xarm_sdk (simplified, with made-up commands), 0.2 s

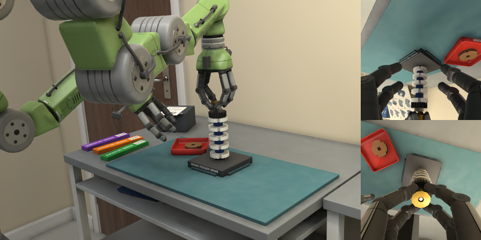R 585 3 1070, 0 0 -100, 26 -96 0, 10, tips 19 -12 146, 18 14 147, -18 10 146, -18 -8 146. L 488 101 1009, 44 -43 -79, 69 72 0, 65, tips 18 40 146, 18 -40 147, -18 -40 147, -18 40 147. Base. Camera -279 -789 1353, 65 71 -27, 72 -69 -7
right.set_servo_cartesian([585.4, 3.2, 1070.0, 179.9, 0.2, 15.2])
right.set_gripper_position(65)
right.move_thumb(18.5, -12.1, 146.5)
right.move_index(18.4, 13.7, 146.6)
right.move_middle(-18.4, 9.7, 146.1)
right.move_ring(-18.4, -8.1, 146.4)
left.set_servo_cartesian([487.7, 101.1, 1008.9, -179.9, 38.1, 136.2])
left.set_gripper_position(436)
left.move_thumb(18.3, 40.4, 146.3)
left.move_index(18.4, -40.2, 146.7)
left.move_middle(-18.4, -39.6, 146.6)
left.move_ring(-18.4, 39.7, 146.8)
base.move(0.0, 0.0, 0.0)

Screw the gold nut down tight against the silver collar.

right.set_servo_cartesian([585.6, 2.9, 1070.2, 179.9, 0.2, 8.5])
right.set_gripper_position(0)
right.move_thumb(18.3, -3.6, 143.1)
right.move_index(18.4, 0.2, 141.7)
right.move_middle(-18.4, -1.8, 141.6)
right.move_ring(-18.4, 2.5, 141.6)
left.set_servo_cartesian([487.5, 101.0, 1009.1, -179.9, 38.0, 136.1])
left.set_gripper_position(437)
left.move_thumb(18.3, 40.9, 146.3)
left.move_index(18.4, -39.9, 146.7)
left.move_middle(-18.4, -39.5, 146.7)
left.move_ring(-18.4, 39.6, 146.9)
